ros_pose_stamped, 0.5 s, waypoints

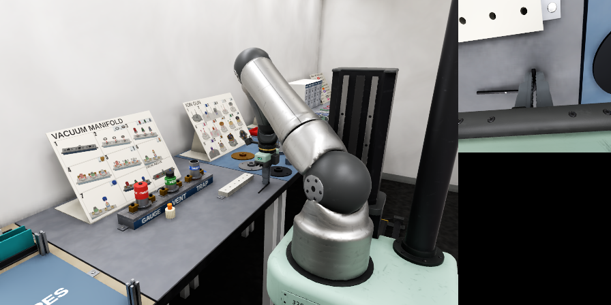R -427 -354 13, 1 0 -100, -100 5 -1, 4. Base. Camera 582 109 494, -81 -50 -31, -53 85 -1
pose: {position: {x: -0.4270, y: -0.3536, z: 0.0131}, orientation: {x: -0.689, y: 0.725, z: -0.005, w: 0.005}}
gripper: {position: 0.0043}
base: {forward: 0.0000, left: 0.0000, turn_left: 0.000}

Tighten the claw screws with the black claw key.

pose: {position: {x: -0.4271, y: -0.3555, z: 0.0120}, orientation: {x: -0.690, y: 0.724, z: 0.000, w: 0.001}}
gripper: {position: 0.0004}
